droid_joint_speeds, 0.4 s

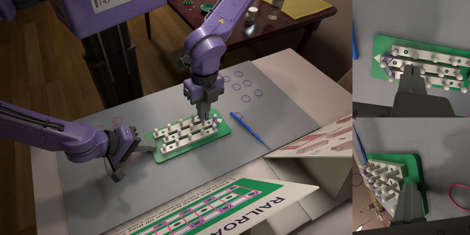R joints 73 68 70 109 -39 -27 -164, 444 -158 32, 20 76 -62, -15 -60 -78, 0. L joints 92 18 75 93 -71 -85 86, 495 -3 107, 13 -3 -99, -25 -97 0, 2. Torso joints 821. Base. Camera 760 -313 612, -48 38 -79, 64 77 -1

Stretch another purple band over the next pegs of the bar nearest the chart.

[-0.01, 0.00, 0.00, 0.00, 0.00, 0.00, -0.01, 1.00, -0.05, -0.19, 0.03, -0.25, 0.03, -0.02, -0.05, 0.97, 0.001, 0.000, 0.000, 0.000]
